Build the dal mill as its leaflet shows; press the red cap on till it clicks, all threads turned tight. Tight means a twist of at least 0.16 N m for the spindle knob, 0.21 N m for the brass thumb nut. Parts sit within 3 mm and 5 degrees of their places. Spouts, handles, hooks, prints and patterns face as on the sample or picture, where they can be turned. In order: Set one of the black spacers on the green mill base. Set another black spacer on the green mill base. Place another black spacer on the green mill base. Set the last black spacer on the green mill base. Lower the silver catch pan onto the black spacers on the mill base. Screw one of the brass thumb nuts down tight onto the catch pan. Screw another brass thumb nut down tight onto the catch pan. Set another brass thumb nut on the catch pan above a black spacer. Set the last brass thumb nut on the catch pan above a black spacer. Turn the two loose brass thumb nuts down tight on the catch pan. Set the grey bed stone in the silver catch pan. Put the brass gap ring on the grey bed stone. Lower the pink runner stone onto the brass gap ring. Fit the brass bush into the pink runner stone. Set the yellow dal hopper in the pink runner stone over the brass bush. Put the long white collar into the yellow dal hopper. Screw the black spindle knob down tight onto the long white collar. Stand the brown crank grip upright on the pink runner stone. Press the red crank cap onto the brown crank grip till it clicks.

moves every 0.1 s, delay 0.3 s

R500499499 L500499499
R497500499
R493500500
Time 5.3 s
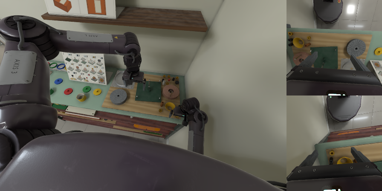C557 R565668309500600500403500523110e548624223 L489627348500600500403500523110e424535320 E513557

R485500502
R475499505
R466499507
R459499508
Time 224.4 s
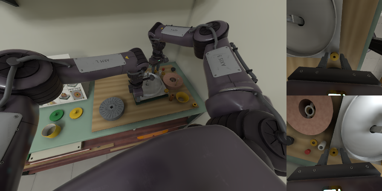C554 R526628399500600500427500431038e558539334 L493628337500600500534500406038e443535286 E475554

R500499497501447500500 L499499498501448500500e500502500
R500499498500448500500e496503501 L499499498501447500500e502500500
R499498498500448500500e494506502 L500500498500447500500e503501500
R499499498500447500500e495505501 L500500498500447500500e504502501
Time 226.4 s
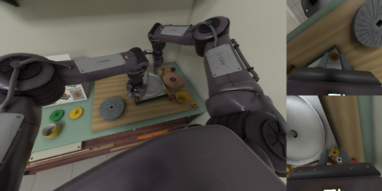C554 R526628399500600500490500599038e557536333 L493628337500600500405500530038e443537286 E475554

R500499497500511500500 L499499497500511500500
R500499497500530500500 L499499497500530500500
R500499497500546500500 L499499497500546500500
R500499497500552500500 L499499498500552500500
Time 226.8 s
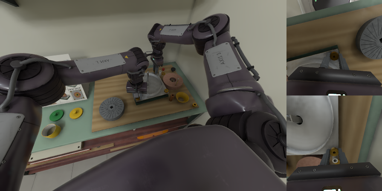C554 R526628399500600500468500595027e556535333 L493628337500600500400500509028e443537286 E475554

R500499497500553500500 L499499498500553500500
R500499497500553500500 L499499498500553500500e510486497
R500499496500553500500 L498499498500553500500
R500499496500552500500e496507501 L498499498500553500500e507494499
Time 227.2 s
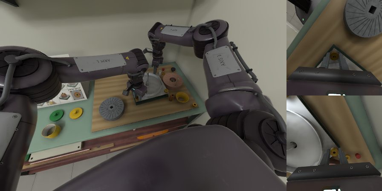C554 R526628400500600500536500593027e557538333 L493628337500600500428500570027e444533286 E475554

R500499497500552500500e494502501 L498499498501553501500e503502501
R500499497500553500500 L498499499501553500500e503503501
R500499497500553500500e494503501 L498499499500552500500e504501500
R500499497500552500500e493500501 L498499499501552501500e504503501
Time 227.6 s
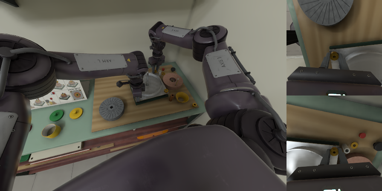C554 R526628400500600500592500538026e558542334 L493629336500600500502500600027e446528284 E475554

R500499497500552500500 L498499499501553501500e503502501
R500499497500553500500e494502501 L498499499500553500500e503502501
R500499497500553500500 L499499500500552500500e504503501
R500499497500553500500e494502501 L499499500501552500500e504501500
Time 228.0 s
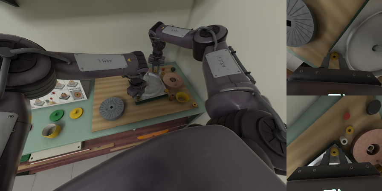C554 R526628400500600500591500459026e558541334 L493628336500600500574500567027e446528284 E475554

R500499497500552500500e494499500 L499499500501553500500e503500500
R500499497500552500500 L499499500501553500500e501503501
R500499497500553500500e494503501 L499499500501553500500e501503501
R500499497500553500500e494500501 L500499500500553500500e502502500
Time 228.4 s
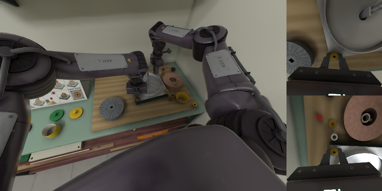C554 R526628400500600500532500405026e558542334 L493628336500600500600500492027e446528284 E475554

R500499497500553500500 L500499500500553500500e504501500
R500499497500553500500e494502501 L500499499501552500500e503500500
R500499497500552500500 L500499499501552500500e501503501
R500499497500552500500e495502501 L500499499500553500500e501504501
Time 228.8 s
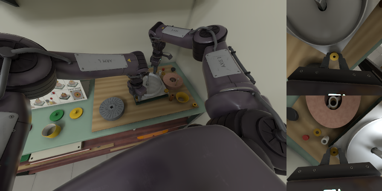C554 R526628400500600500454500411026e558541334 L493628336500600499563500422027e447528284 E475554

R500499497500553500500e495501501 L500499499500553500500e503503501
R500499497500553500500 L500499499500553500500e504500500
R500499497500550500512 L500499498500550500511e503501500
R500499497500536500500 L500499498500536500500
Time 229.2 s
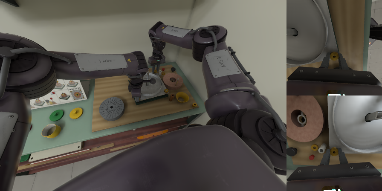C554 R526628400500600500404500472026e558542334 L493628336500600500487500401027e447528284 E475554

R500499497500520500500e496503501 L500499498500520500500
R500499497500509500500 L500499498500509500500
hold
hold
